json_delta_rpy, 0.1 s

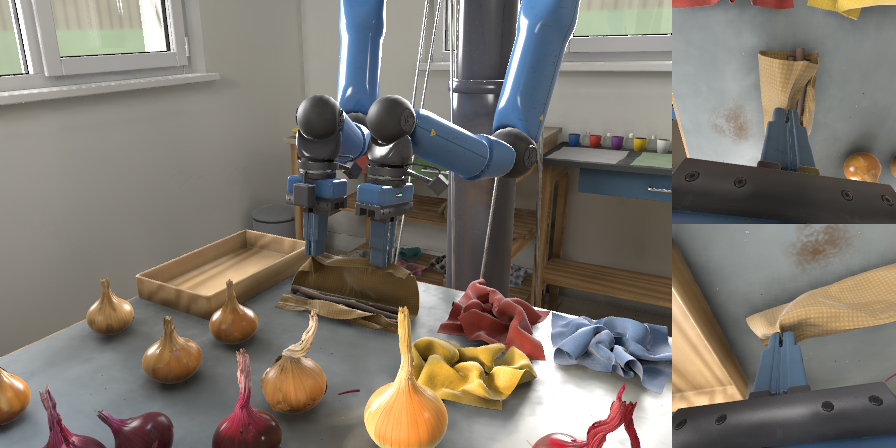R 530 -23 99, 14 1 -99, -5 100 0, 2. L 512 102 100, 14 -1 -99, 99 -3 14, 2. Base. Camera 1262 589 452, -75 -58 -31, -60 80 -3

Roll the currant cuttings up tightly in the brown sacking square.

{"right": {"position": {"x": -8.7, "y": 0.9, "z": -1.0}, "rotation": {"roll": 0.0, "pitch": -0.9, "yaw": 0.0}, "grip": 0.03}, "left": {"position": {"x": -8.3, "y": -0.8, "z": -1.0}, "rotation": {"roll": 0.2, "pitch": -0.9, "yaw": 0.7}, "grip": 0.03}}
